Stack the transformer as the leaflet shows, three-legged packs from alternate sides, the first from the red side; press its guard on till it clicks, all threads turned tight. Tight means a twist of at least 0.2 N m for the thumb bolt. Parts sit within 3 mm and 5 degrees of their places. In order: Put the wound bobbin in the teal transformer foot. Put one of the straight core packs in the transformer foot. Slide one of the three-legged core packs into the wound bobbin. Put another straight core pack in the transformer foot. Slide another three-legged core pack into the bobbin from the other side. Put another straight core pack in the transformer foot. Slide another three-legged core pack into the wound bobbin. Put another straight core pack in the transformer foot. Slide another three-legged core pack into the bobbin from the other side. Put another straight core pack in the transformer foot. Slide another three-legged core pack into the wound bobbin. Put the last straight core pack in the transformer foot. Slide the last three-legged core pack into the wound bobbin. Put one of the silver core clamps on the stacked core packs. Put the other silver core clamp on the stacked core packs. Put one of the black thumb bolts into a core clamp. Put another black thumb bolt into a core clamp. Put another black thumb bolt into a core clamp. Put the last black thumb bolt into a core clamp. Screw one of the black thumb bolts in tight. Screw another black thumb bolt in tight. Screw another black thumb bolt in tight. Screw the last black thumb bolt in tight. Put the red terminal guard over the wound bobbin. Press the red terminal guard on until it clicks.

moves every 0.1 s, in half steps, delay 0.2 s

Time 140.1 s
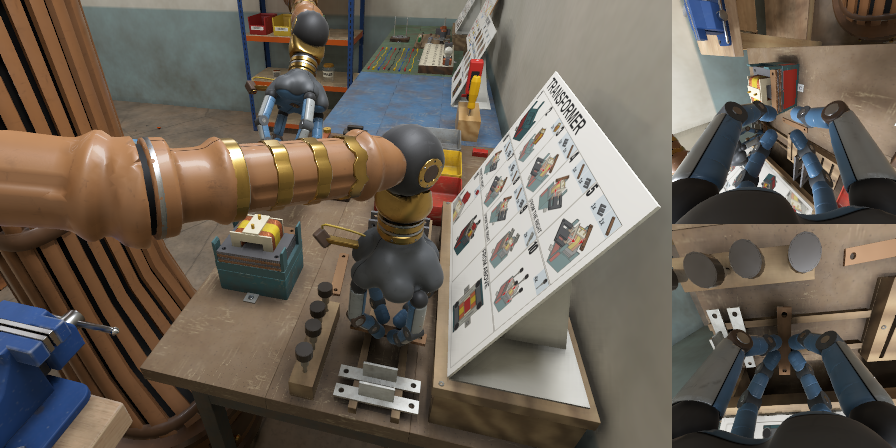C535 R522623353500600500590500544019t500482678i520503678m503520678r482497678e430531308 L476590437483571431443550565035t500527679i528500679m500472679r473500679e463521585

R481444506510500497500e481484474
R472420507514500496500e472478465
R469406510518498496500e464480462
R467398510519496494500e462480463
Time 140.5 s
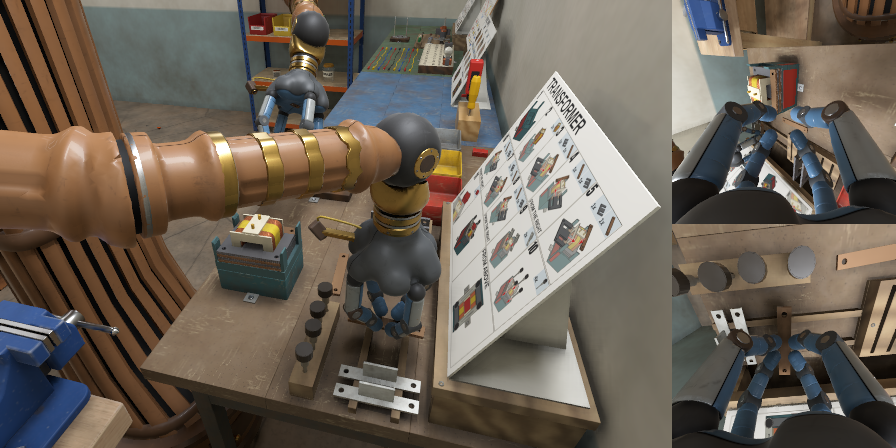C535 R519615354501600505590497543019t500482678i520503678m503520678r482497678e425528302 L476590437483571431443550565035t500527679i528500679m500472679r473500679e463521585

R467396510518498496500e463478466
R466398512520498496500e466482471
R468400512522498497500e465484473
R468398512520498496500
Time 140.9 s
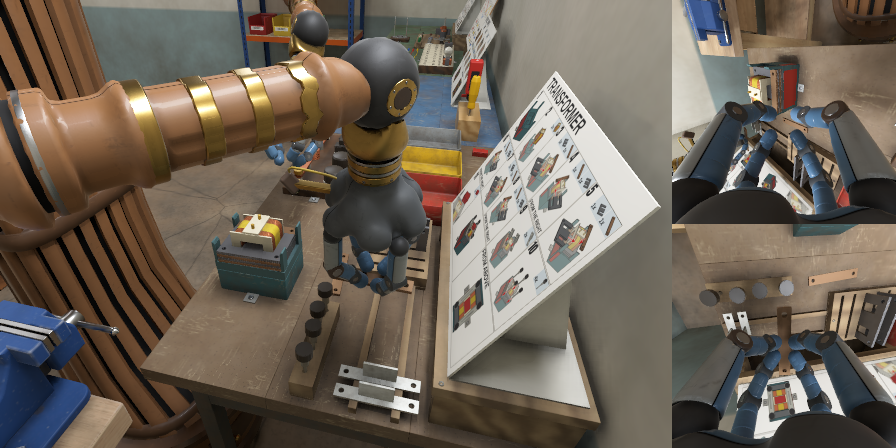C535 R513593357506598518589487544019t500482678i520503678m503520678r482497678e415523294 L475590437483571431443550565035t500527679i528500679m500472679r473500679e463521585

R464400513520496496500
R451410519523496495500
R436426524523498495500e446512479
R420456534523498495500e434528483
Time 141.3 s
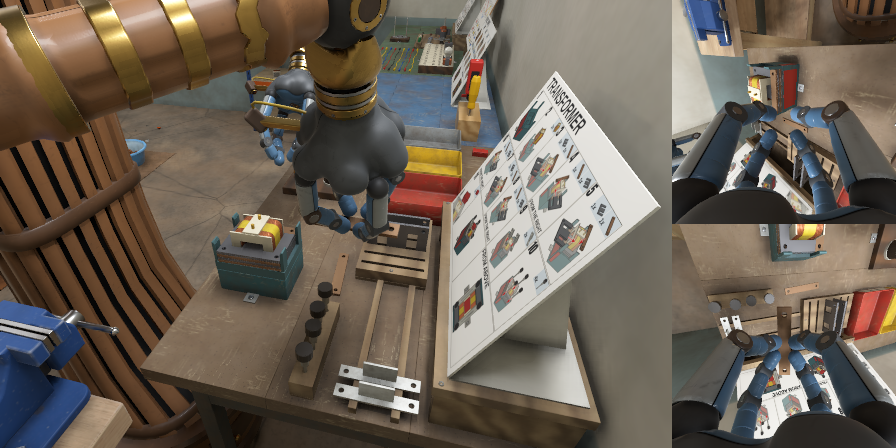C535 R505571360509594533587477543019t500482678i520503678m503520678r482497678e406522288 L476590437483571431443550565035t500527679i528500679m500472679r473500679e463521585

R407484542521496495500e422552492
R401498546521496495500e414562498
R401500546521498495500e412562503
R400502544521498495500e409564513
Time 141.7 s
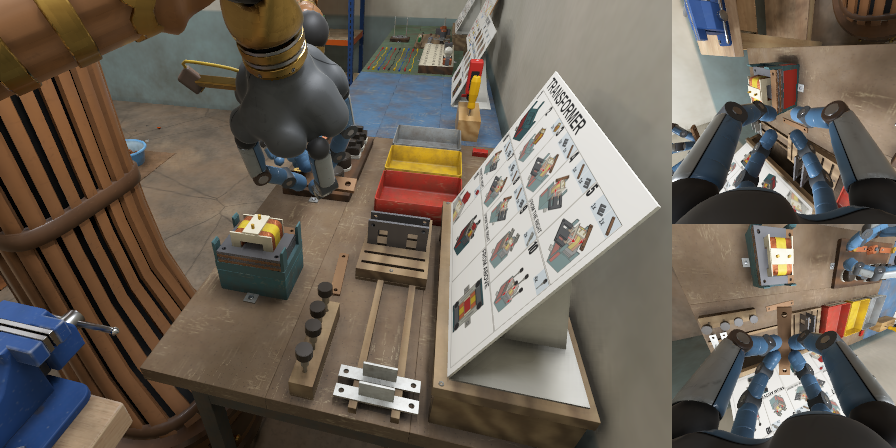C535 R490563367512588545586468540019t500482678i520503678m503520678r482497678e394527286 L475590437483571431443550565035t500527679i528500679m500472679r473500679e463521585

R405510543523496495500e404566520
R422540534523496495500e403580536
R443572523523496495500e403590553
R470592513523498495500e416586560
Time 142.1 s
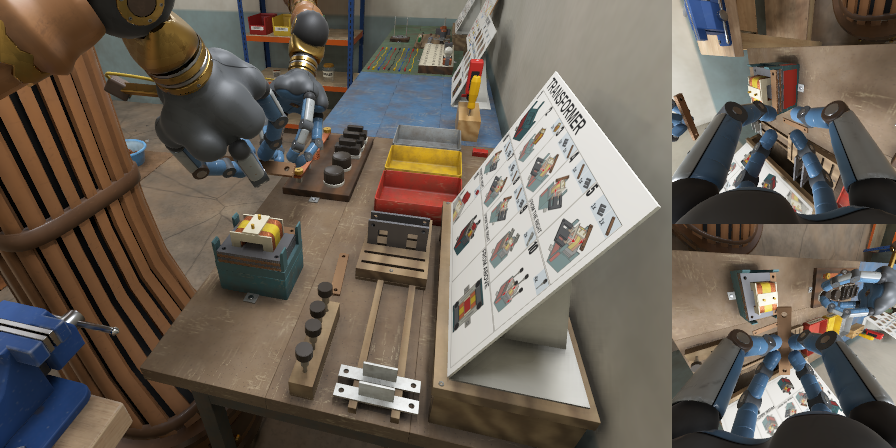C535 R467565378516578560583456535019t500482678i520503678m503520678r482497678e366546290 L475590437483571432443550566035t500527679i528500679m500472679r473500679e464521585

R490602503521498495500e435572560
R496604499518498496500e451558555
R496598499514498496500
R496574499508498496500
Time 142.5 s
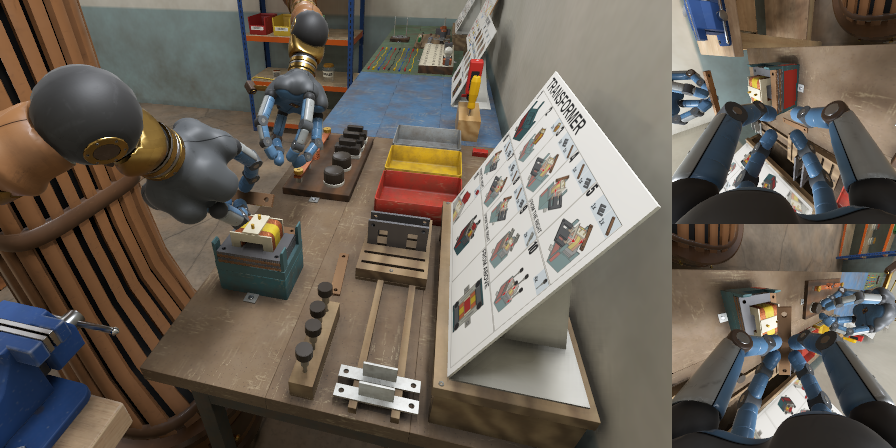C535 R462586381518566573580447528019t500482678i520503678m503520678r482497678e350563303 L475590437483571432443550566035t500527679i528500679m500472679r473500679e464521585

R498544499503500499500
R498520499
hold
hold
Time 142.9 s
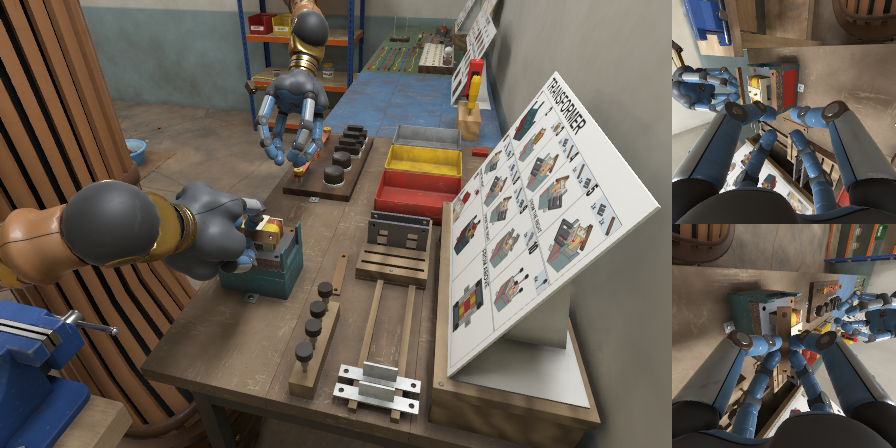C535 R462600381519561577579444525019t500482678i520503678m503520678r482497678e346568309 L476590437483571432443550566035t500527679i528500679m500472679r473500679e464521585

hold
hold
R499510502499498502500
R501522504501496504500
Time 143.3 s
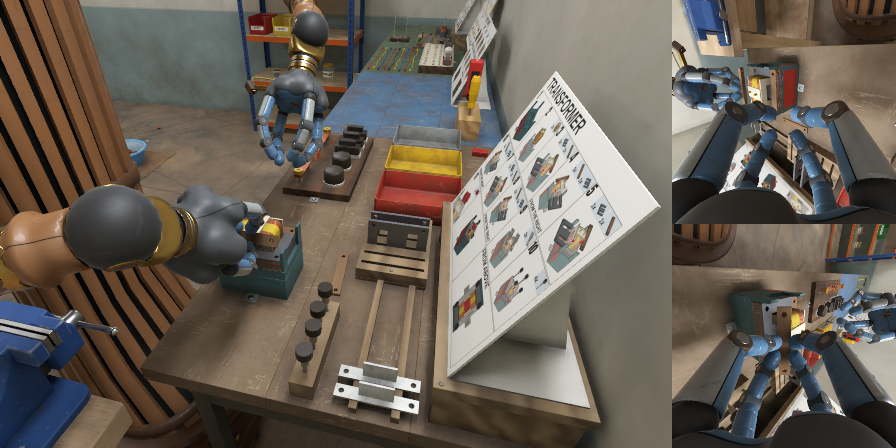C535 R462600381519562576579444525019t500482678i520503678m503520678r482497678e346568308 L476590437483571432443550566035t500527679i528500679m500472679r473500679e464521585

R501526504501496503500
R499526502
R498520499500500500500
R498514499
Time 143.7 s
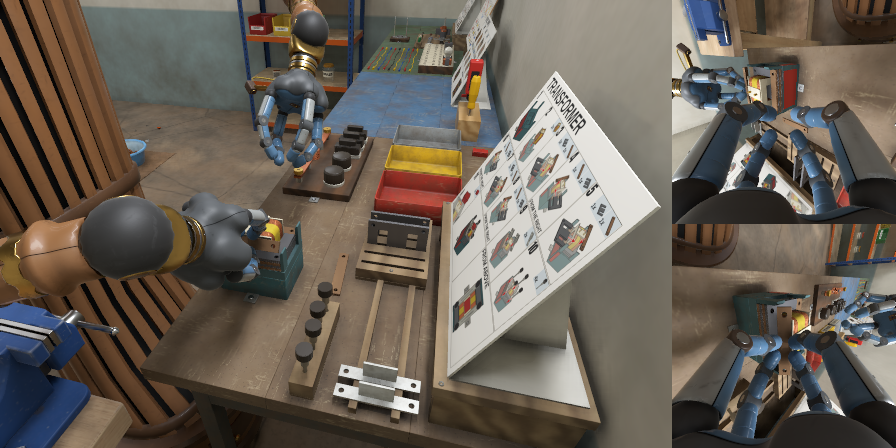C535 R462604381516562577580446527019t500482678i520503678m503520678r482497678e348568309 L476590437483571432443550566035t500527679i528500679m500472679r473500679e464521585

R498508499t500500499i497497498m497497498r503503498
Rt500495500i503497499m497503500r496503500
Rt500491501i507497500m497507501r491503501
Ri508497501r490503501
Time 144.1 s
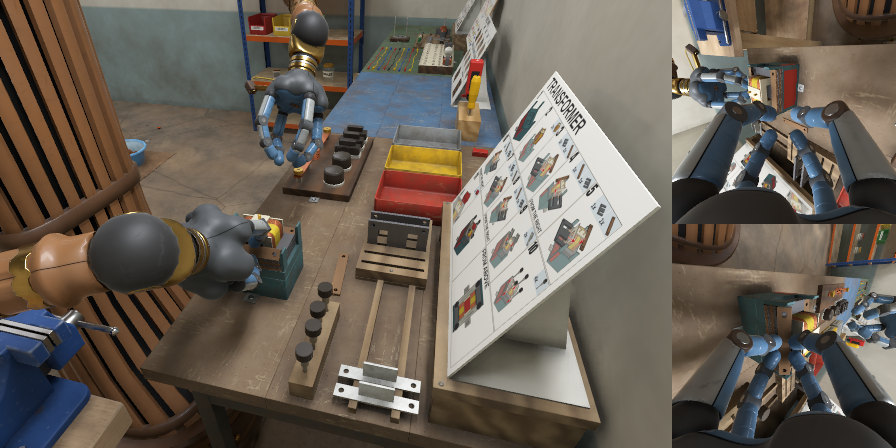C535 R462608381516561577580446527019t500482678i520503678m503520678r482497678e348569310 L475590437483571432443550566035t500527679i528500679m500472679r473500679e464521585

Rm499505501
Rr497500500
hold
Ri500501500
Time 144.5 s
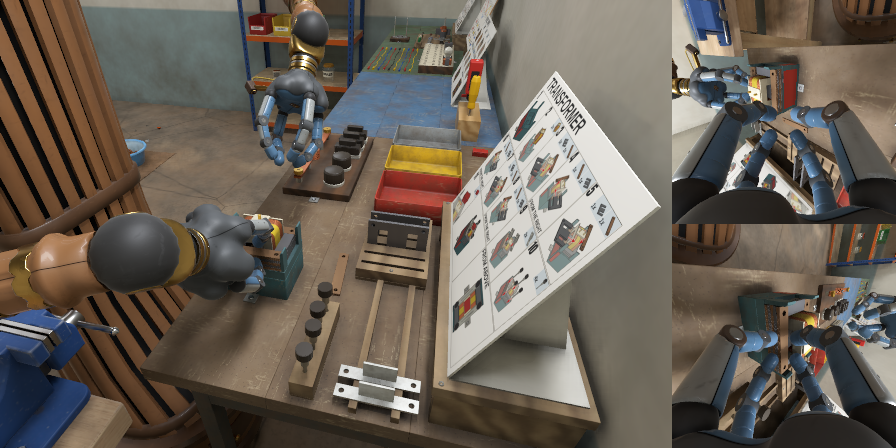C535 R462608381516562577580446527035t500473679i528499679m500527679r472500679e348569310 L476590437483571432443550566035t500527679i528500679m500472679r473500679e464521585

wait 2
R492486480 L509500499503494503500t500495500i495500500m500506500r505500500
R485470457 L521502495507486509500
R480456436496500501500 L530506492512480513500t500495500i495500500m500506500r505500500
R478448424491502501500 L538506488516476514500t500499500i498500499m500503499r502500499
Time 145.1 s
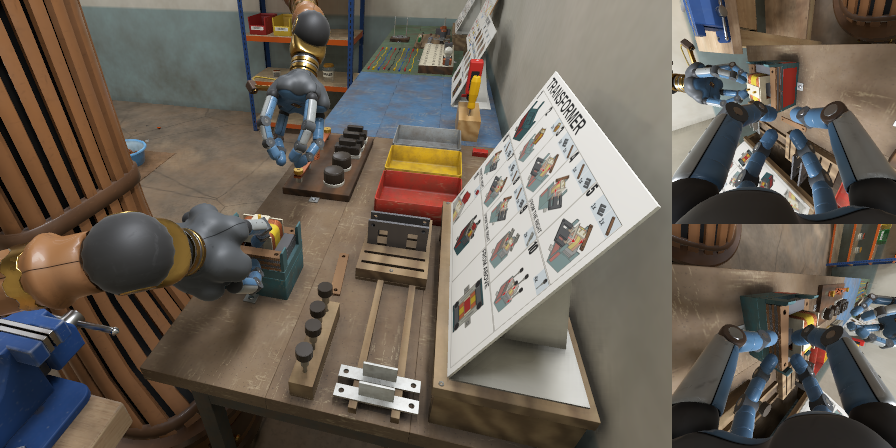C535 R461606378516562577580446527035t500473679i528500679m500528679r472500678e347569309 L477590437484572432440547564030t500524679i526500679m500475679r475500679e464521584

R477444420489502500500 L542506489518474515500t500495498i492500497m500508496r508500497
R475448426487502500500e482450460 L542508489518472515500t500499499i498500499m500503498r502500499e539492467
R481458445489502500500 L542508489516470514500t500495498i493500497m500508497r507500497e540492465
R488474466493500502500 L542506489516472514500t500492496i489500494m500511494r511500494
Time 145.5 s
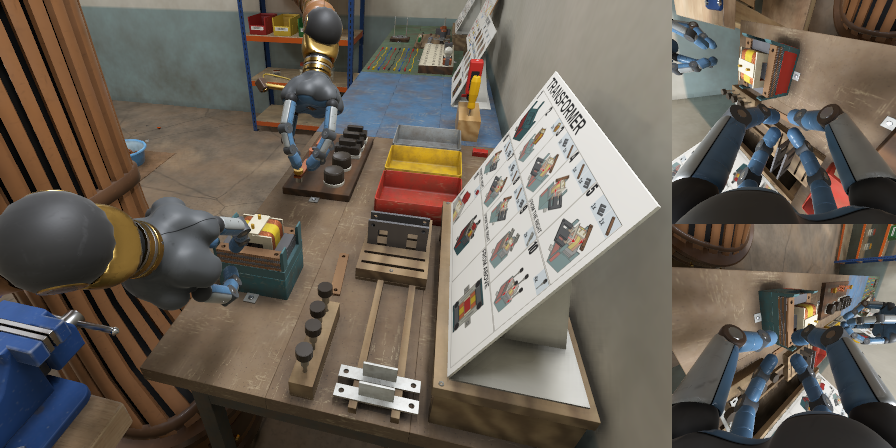C535 R456594359517568571580449530035t500473679i528500679m500528679r472500678e341558300 L488593434488579440422530555017t500519678i519500677m500483677r482500677e473521577

R494488485496500501500 L543508492516472514500t500490495i486500492m500514492r514500492
R497496497 L544508490516470514500t500504503i505500504m500493504r494500504
L544508490515470512500t500507504
L544506490515470512500
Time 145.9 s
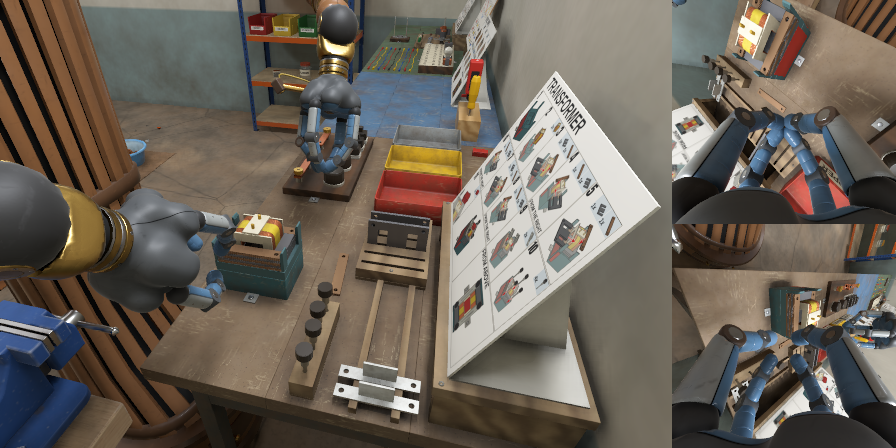C535 R455590354517571568581450531035t500473679i528500679m500528679r472500678e340554297 L496595432490584447410515541004t500513675i512500674m500490673r489500673e479520571

L541506491515470512500e535486459
L542508489515470512500i501500500r499500500
L544508490516470510500
L542508489516470510500
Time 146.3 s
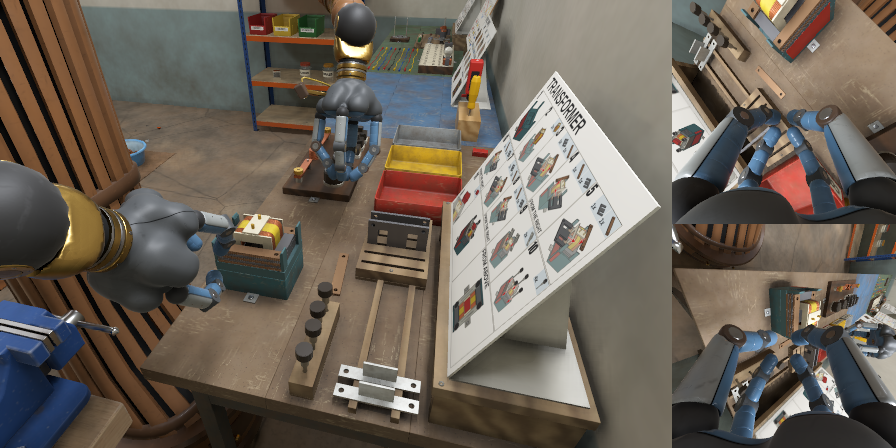C535 R455590354517571568581450531035t500473679i528500679m500528679r472500678e339554297 L508597430493589456401501517020t500520679i520500679m500480679r480500679e488518561

L544508490516468510500
L544508490516468510500
L543508492514470507500e530488451
L543506492514468507500e528488450
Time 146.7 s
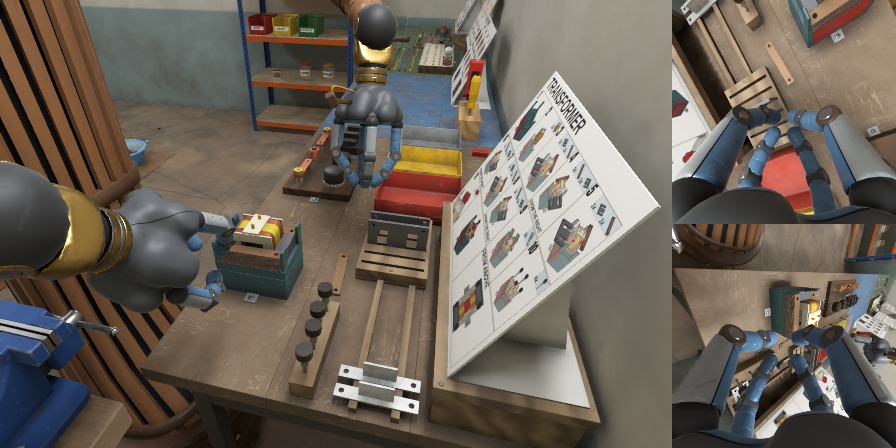C535 R455590354517571568581450531035t500473679i528500679m500528679r472500678e339554297 L517599428494593464400492495020t500520679i520500679m500480679r480500679e493517554

L544506490514468507500e527490448
L542508489515468505500
L541508491515468505500
L539506490513472505500
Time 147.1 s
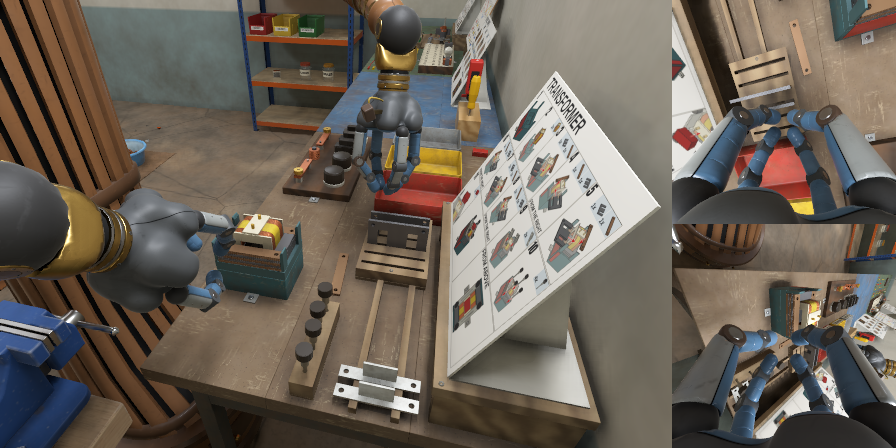C535 R455590354517571568581450531035t500473679i528500679m500528679r472500678e339554298 L528602425496597475406487467020t500520679i520500679m500480679r480500679e500514541

L530504493509478503500
L518502498508486503500
L508500501504494501500
hold
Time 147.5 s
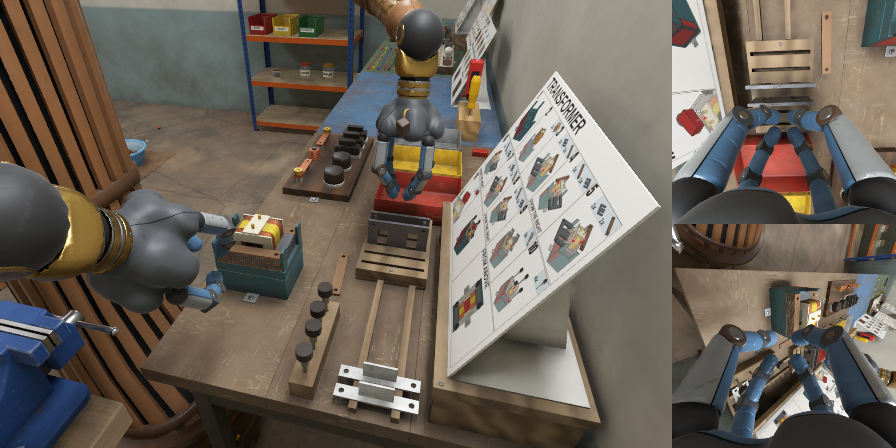C535 R455590354517571568581450531035t500473679i528500679m500528679r472500678e339554298 L535603424495598482414487451020t500520679i520500679m500480679r480500679e503514534

hold
hold
hold
hold
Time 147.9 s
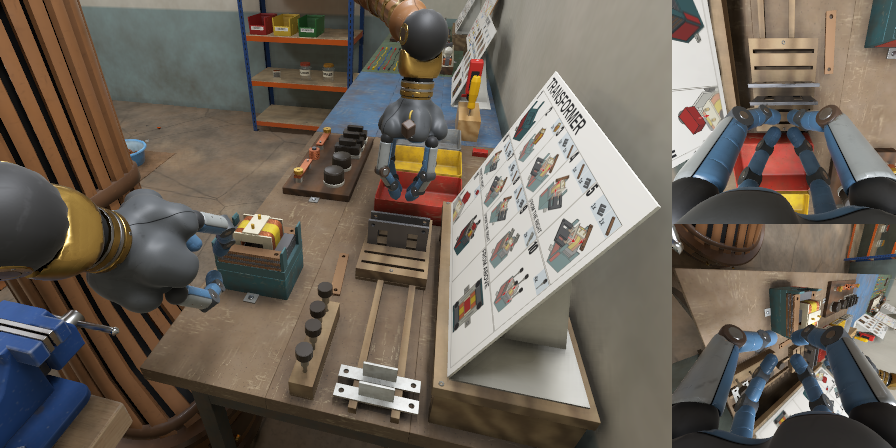C535 R455590354517571568581450531035t500473679i528500679m500528679r472500678e339554298 L536603424495598483414487450020t500520679i520500679m500480679r480500679e504514532

hold
R501498504 L499500502
hold
R499498504
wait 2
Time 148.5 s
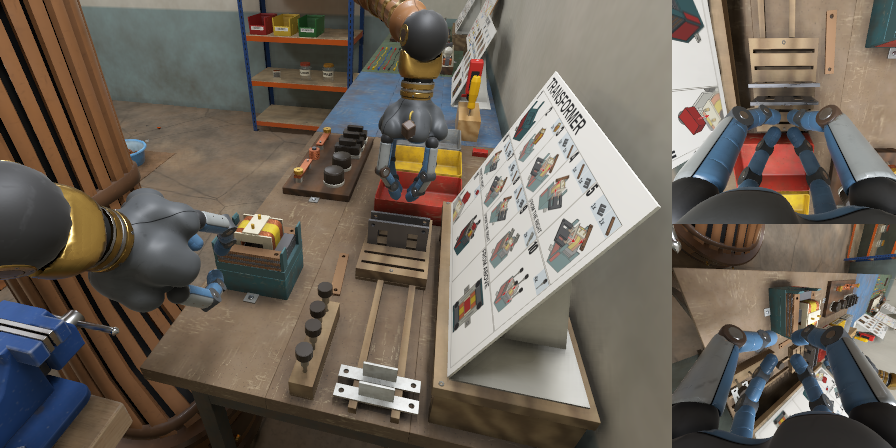C535 R455590354517571568581450531035t500473679i528500679m500528679r472500678e340554298 L536603424495598483414487450020t500520679i520500679m500480679r480500679e504514532

L495506490e505498485
L491516478
L490526475
L492532480501498498500
L496534488
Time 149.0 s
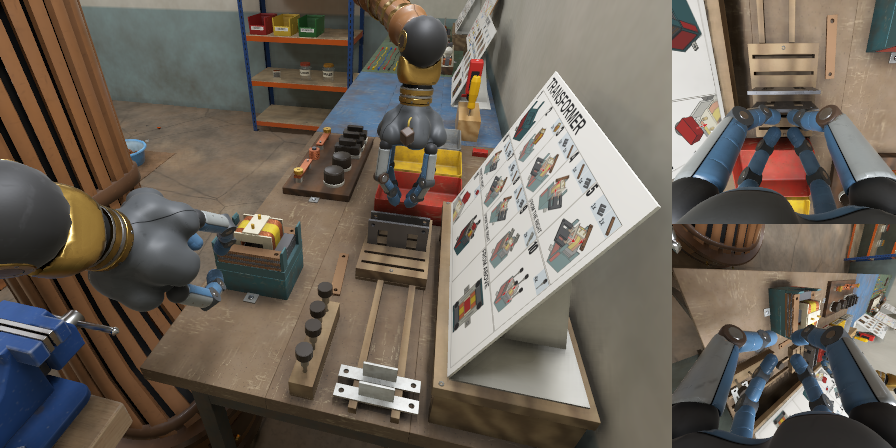C535 R455590355517571568581450531035t500473679i528500679m500528679r472500678e340554298 L535606421495598483414487450020t500520679i520500679m500480679r480500679e504514530

L497534497498500499500
L497528503
L499520504
L499510502
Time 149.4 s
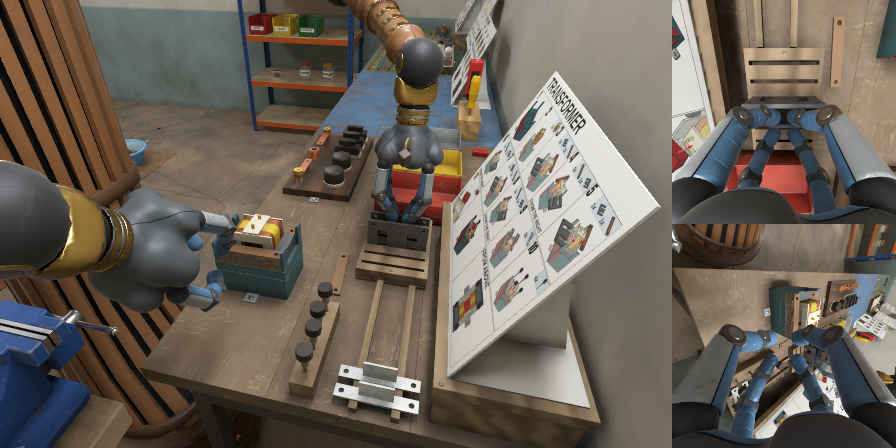C535 R455590354517571568581450531035t500473679i528500679m500528679r472500678e340554297 L534614418496598483414487450020t500520679i520500679m500480679r480500679e504519526

hold
hold
Lt500495500i496500500m500505500r505500500
hold
Lt500495500i495500500m500506500r505500500
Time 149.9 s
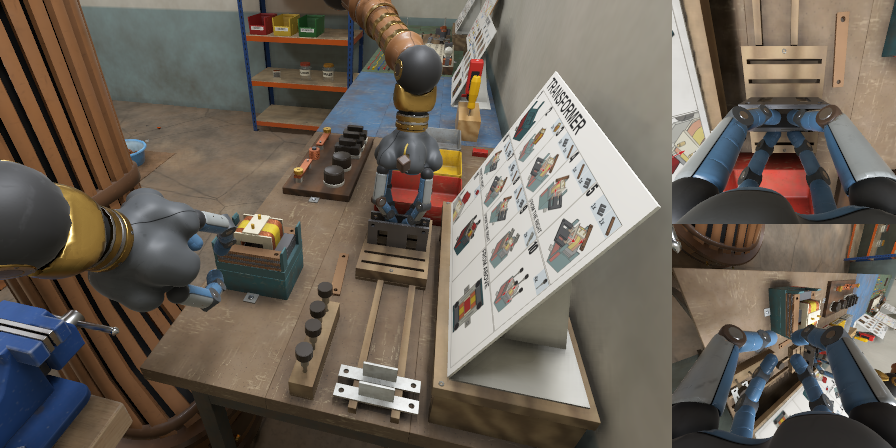C535 R455590354517571568581450531035t500473679i528500679m500528679r472500678e340554298 L534616418496598483414488450019t500519679i519500679m500481679r481500679e503521526

Lt500499500i499500500m500502499r501500500
Lt500495497i493500496m500508495r507500496
Lt500491494i487500492m500515491r514500492
Lt500488492i483500489m501518489r518501489
Li485499491m502516491r515502491
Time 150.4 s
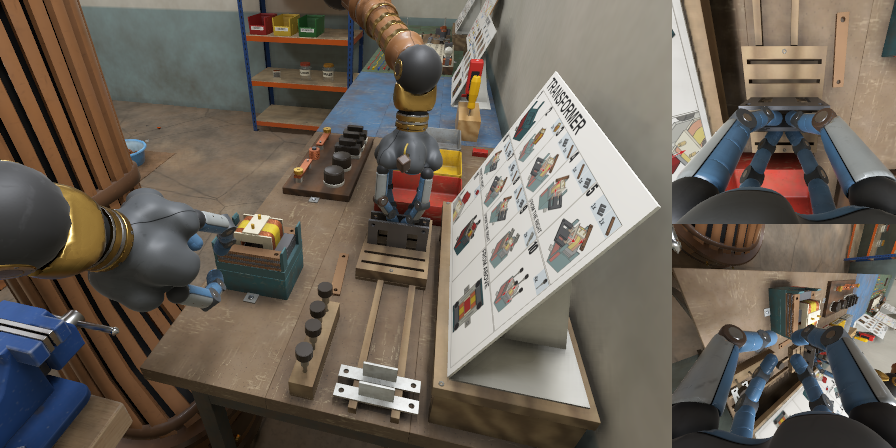C535 R455590354517571568581450531035t500473679i528500679m500528679r472500678e340554298 L534616418496598483414488450012t500516679i516500679m500484679r484500679e503521526

L497486501t500490494i487497492m503515491e506486496
L497466501i488497493r514503491
L499444502497500501500
L499426504493500502500i488496493m504515491r514504491
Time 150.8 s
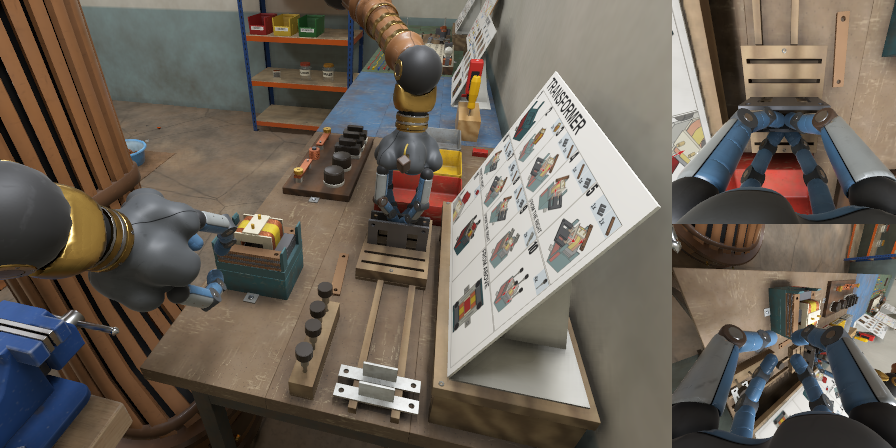C535 R455590354517571568581450531035t500473679i528500679m500528679r472500678e340554297 L534614418496598483414488450008t500514677i513502677m498487678r486499677e504518526

L498412506486500504500e496476535
L497402508477500507500e489482551
L488402511470500508500e478500564
L468414512467500510500i488495493r514506492e466518573
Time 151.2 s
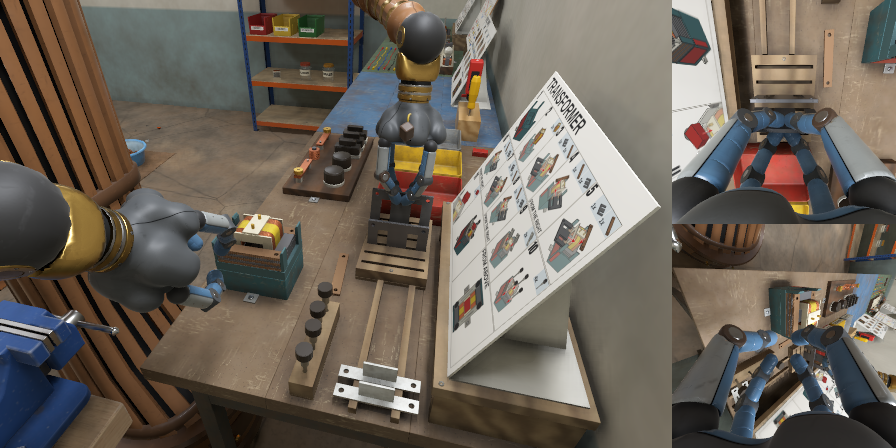C535 R455590354517571568581450531035t500473679i528500679m500528679r472500678e339554298 L534600418495597478415484450007t500514677i513502677m499487678r486499677e504514531

L442436509465500509500e455540573
L416466509465502509500e445558574
L399488509467502510500e435570571
L394498507469500510500i488494493m505514491r514507491e427576564
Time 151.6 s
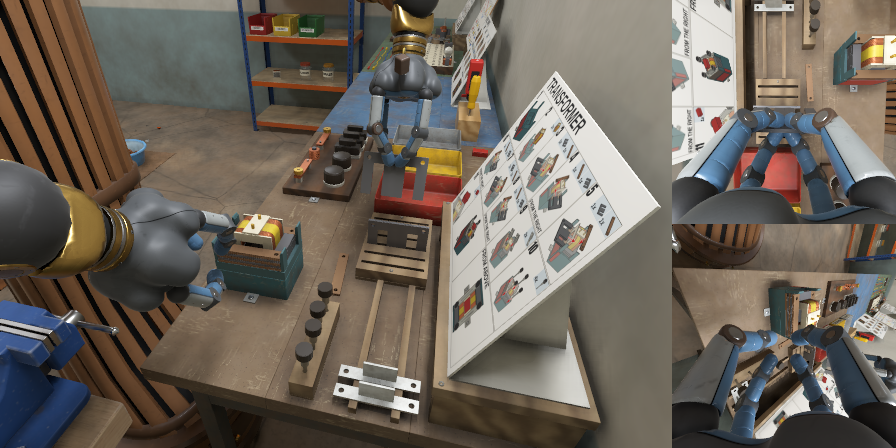C535 R455590355517571568581450531035t500473679i528500679m500528679r472500678e339554298 L527582419490589455416468456007t500514677i513501677m499487678r486499677e496517548

L394502507469500510500e419580557
L394508507470502508500e410584551
L396516508470502508500e399586545
L398528507469500510500e391586538
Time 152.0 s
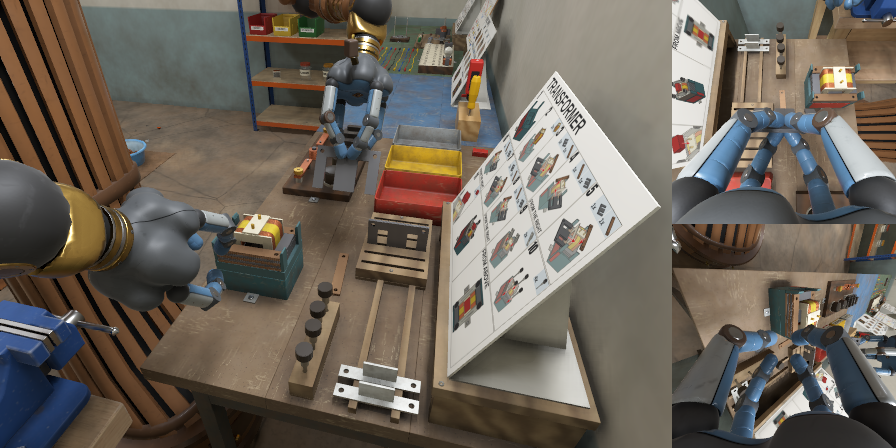C535 R455590355517571568581450531035t500473679i528500679m500528679r472500678e340554297 L504580419485575436418454466007t500514677i513501677m499487677r486499677e480532563

L403540506469500510500i488493493m506514492r514508491e385582532
L407548506471502509500
L428546505478502507500
L459540503488502504500
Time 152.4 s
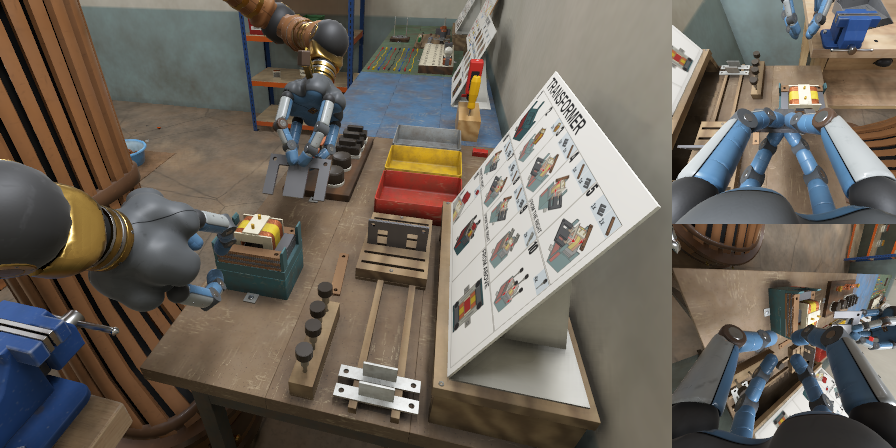C535 R455590355517571568581450531035t500473679i528500679m500528679r472500678e340554297 L482586420481557420421442478007t500514677i513501677m499487677r486499677e455551572

L484528503495502502500t499490495i488493493r514509492
L495512502
hold
Lt499490494i488492493m507515492r515510491
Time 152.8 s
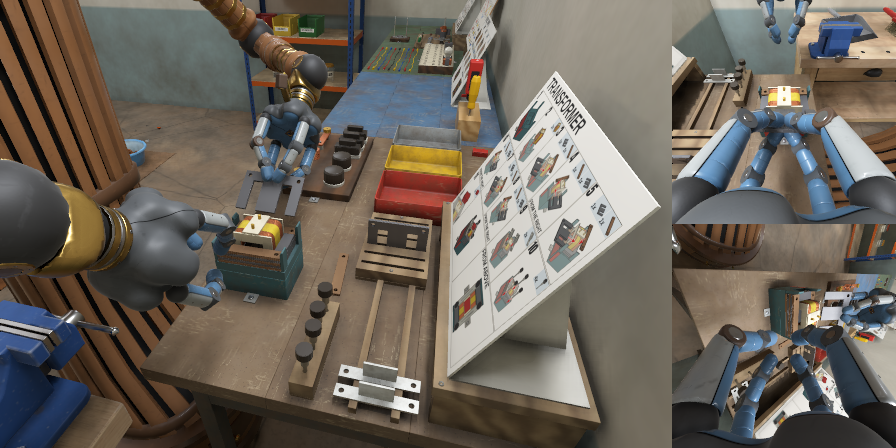C535 R455590354517571568581450531035t500473679i528500679m500528679r472500678e340554297 L472595420479546414423438485007t500514677i513501677m499487677r486499677e440560574

hold
hold
hold
L499514502t499491494i489492493m508514491r514510491
